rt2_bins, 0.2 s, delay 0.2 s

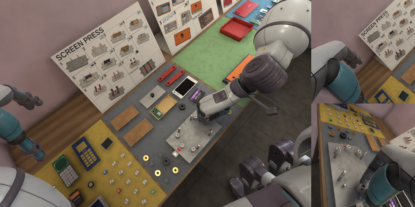R 400 309 50, 1 4 -100, 32 95 4, 3, tips 22 41 153, 24 74 155, 9 56 78. L 490 770 326, 0 0 -100, -100 0 0, 119, tips 21 14 152, 30 -130 154, 6 -130 154. Camera 238 543 648, 47 -12 -88, -43 -90 -10

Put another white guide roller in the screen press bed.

0 128 128 124 128 128 128 255 128 128 128 128 128 128 128 128 128 128 128 128 128 128 128 0 128 128 128 128 128 128 128 128 128
